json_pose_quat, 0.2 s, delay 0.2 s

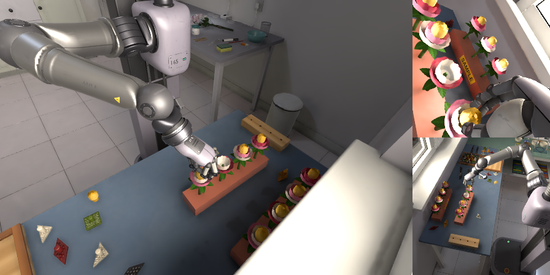R 511 -220 148, 0 0 -100, 90 44 0, 18, tips 13 24 104, 20 54 106, 5 54 105, -8 34 50. Base. Camera 723 -423 549, -51 50 -70, 66 75 6
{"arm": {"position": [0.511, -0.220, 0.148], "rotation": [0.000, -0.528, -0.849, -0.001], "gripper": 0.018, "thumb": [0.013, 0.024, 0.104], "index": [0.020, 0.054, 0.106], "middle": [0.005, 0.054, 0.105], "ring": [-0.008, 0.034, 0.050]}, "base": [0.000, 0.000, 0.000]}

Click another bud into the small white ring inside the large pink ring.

{"arm": {"position": [0.512, -0.220, 0.142], "rotation": [0.000, -0.579, -0.815, -0.002], "gripper": 0.015, "thumb": [0.013, 0.023, 0.104], "index": [0.020, 0.053, 0.106], "middle": [0.005, 0.053, 0.105], "ring": [-0.008, 0.034, 0.049]}}
